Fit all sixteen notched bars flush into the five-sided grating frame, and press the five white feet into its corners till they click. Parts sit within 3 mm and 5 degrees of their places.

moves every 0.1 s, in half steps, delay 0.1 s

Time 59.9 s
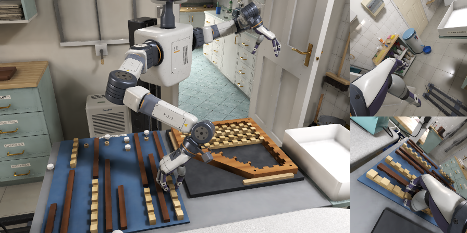C529 R499673433500600500403500477013t515534624i524562625m507562625r490540563l479539557e455601477 L616610614500600500405500531096t515512623i521394624m504394625r487393622l472396602e598591700

R505444503500498500500t502518494r500500497l500501498
R514424510500492500500
R528424522498482502500r500501497l500500498
R544440536495472505500e504472501
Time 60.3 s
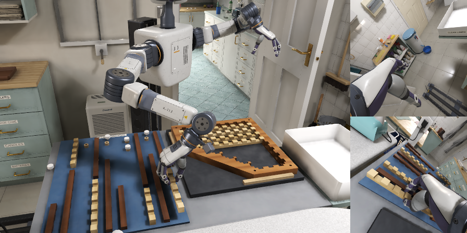C529 R500661435500600500404500474013t515534624i524562625m506562625r490540560l479540554e452598477 L616610614500600500405500531096t515512623i521394624m504394625r487393622l472396602e598591700

R556462544495464505500m500491496r500501498l500501498
R560482547495462505500
R558494547495462505500r500501498l500501498
R558500545495462507500
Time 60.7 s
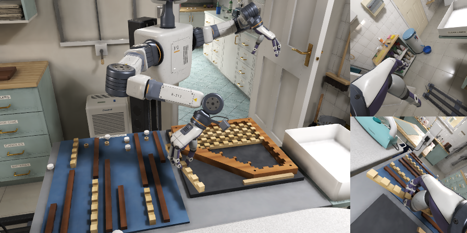C529 R511654443497600495413495451013t515534624i524562625m507562625r490541557l478541552e456594477 L616610614500600500405500531096t515512623i521394624m504394625r487393622l472396602e598591700

R556500546495462505500
R556500548495462505500
R558500547494462503500e535488501
R558500545494462503500e533488501
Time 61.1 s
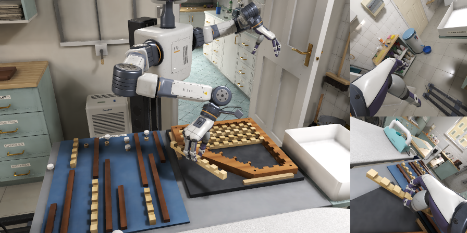C529 R523654453495599490430489429013t515534624i524562625m507562625r490542556l478542551e463594477 L616610614500600500405500531096t515512623i521394624m504394625r487393622l472396602e598591700

R556500548494462503500
R556500548494462503500
R556500546492462503500
R556500546492462501500
